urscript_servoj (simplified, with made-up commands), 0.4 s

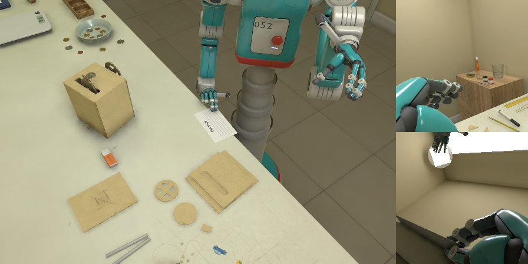R joints -30 8 -4 71 -5 80 8, 179 -130 1, 94 25 -24, 23 6 97, 0, tips 10 28 82, 16 35 83, 4 35 83, -6 26 43, -14 26 39. L joints 43 2 -5 138 -1 -97 55, 395 110 332, 70 -47 -53, -70 -60 -38, 63, tips 10 8 81, 14 -69 82, 3 -70 83, -8 -70 80, -19 -69 68. Torso joints 324. Camera 876 -46 738, -63 -12 -77, -18 98 0
right: servoj([-0.5303, 0.1371, -0.0626, 1.2344, -0.0918, 1.3917, 0.1375])
right: rq_move(255)
right: set_thumb([0.010, 0.028, 0.082])
right: set_index([0.016, 0.035, 0.083])
right: set_middle([0.004, 0.035, 0.083])
right: set_ring([-0.006, 0.026, 0.043])
right: set_little([-0.014, 0.026, 0.039])
left: servoj([0.7588, 0.0279, -0.0940, 2.4048, -0.0258, -1.6863, 0.9605])
left: rq_move(0)
left: set_thumb([0.010, 0.008, 0.081])
left: set_index([0.014, -0.069, 0.082])
left: set_middle([0.003, -0.070, 0.083])
left: set_ring([-0.008, -0.070, 0.080])
left: set_little([-0.019, -0.069, 0.068])
set_torso([0.324])

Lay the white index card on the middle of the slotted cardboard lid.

right: servoj([-0.5593, 0.1520, -0.0710, 1.3092, -0.0752, 1.3410, 0.1338])
right: set_thumb([0.011, 0.033, 0.080])
right: set_index([0.015, 0.031, 0.082])
right: set_middle([0.004, 0.033, 0.081])
right: set_ring([-0.006, 0.026, 0.041])
right: set_little([-0.014, 0.027, 0.037])
left: servoj([0.7559, 0.0280, -0.0942, 2.4052, -0.0260, -1.6842, 0.9606])
